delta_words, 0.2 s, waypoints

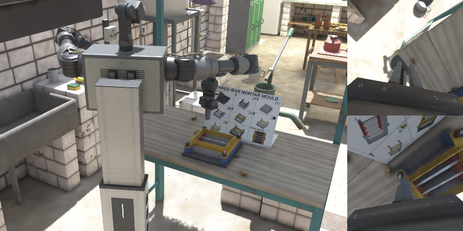R 206 935 1916, 0 100 1, 61 1 -79, 0. L -372 860 1966, 0 100 0, 98 0 22, 20. Base. Camera 1933, 0 43 90, 100 -1 0

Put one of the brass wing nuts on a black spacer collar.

R left 1 away 1 tipaway 0 open 1 L away 1 tipaway 0
